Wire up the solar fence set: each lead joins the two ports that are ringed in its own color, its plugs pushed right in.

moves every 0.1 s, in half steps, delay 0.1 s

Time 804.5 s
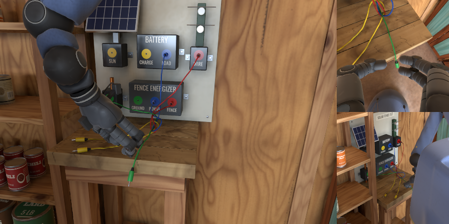C517 R470570387529583547585500447028t500474659i515524660m485524660e520419367

R508526480510470495500
R498522490508478497500
R498522493506480497500
R501522493506480497500
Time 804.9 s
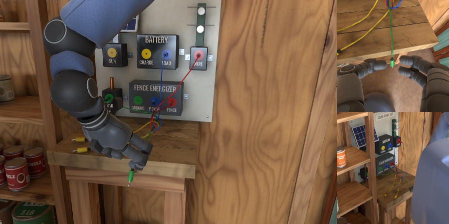C517 R471575385522580556593499465028t500474659i515524660m485524660e535431357

R501522493506480500500
R500518494506482500500
R499512499504486501500
hold
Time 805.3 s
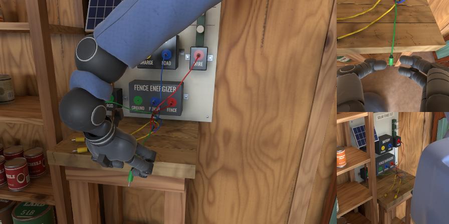C517 R472580384516577561597499476028t500474659i515524660m485524660e553443336

hold
R490494502501498501500
R493496502
hold
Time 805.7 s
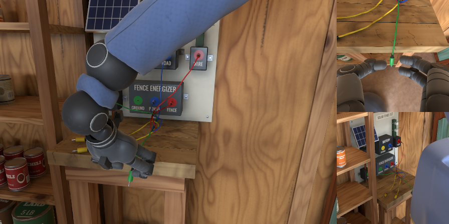C517 R472580384515577562597500478028t500474659i515524660m485524660e556444332

R496498502t500502500
R496504504t500504499i500498499m500499499e515518481
R498512511499502501500t500501500i500499500m500500501e517534472
R499522518t500502500i500498500m500498500e524554459
